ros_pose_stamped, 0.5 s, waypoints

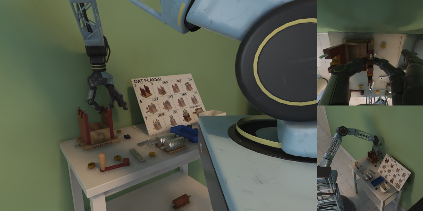R 558 -607 943, 2 -9 -100, -79 -61 4, 11, tips 0 -18 175, 30 95 176, 0 16 177, -30 95 177. Base. Camera 216 295 1155, 9 -97 -22, -100 -9 -4
pose: {position: {x: 0.5582, y: -0.6075, z: 0.9430}, orientation: {x: 0.897, y: -0.440, z: 0.027, w: 0.036}}
gripper: {position: 0.0109}
thumb: {thumb_x: 0.0000, thumb_y: -0.0182, thumb_z: 0.1745}
index: {index_x: 0.0303, index_y: 0.0947, index_z: 0.1760}
middle: {middle_x: 0.0000, middle_y: 0.0161, middle_z: 0.1772}
ring: {ring_x: -0.0303, ring_y: 0.0946, ring_z: 0.1766}
base: {forward: 0.0000, left: 0.0000, turn_left: 0.000}

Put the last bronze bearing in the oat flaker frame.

pose: {position: {x: 0.5582, y: -0.6076, z: 0.9401}, orientation: {x: 0.897, y: -0.440, z: 0.028, w: 0.036}}
gripper: {position: 0.0140}
thumb: {thumb_x: 0.0000, thumb_y: -0.0203, thumb_z: 0.1741}
index: {index_x: 0.0303, index_y: 0.0951, index_z: 0.1759}
middle: {middle_x: 0.0000, middle_y: 0.0174, middle_z: 0.1775}
ring: {ring_x: -0.0303, ring_y: 0.0943, ring_z: 0.1767}
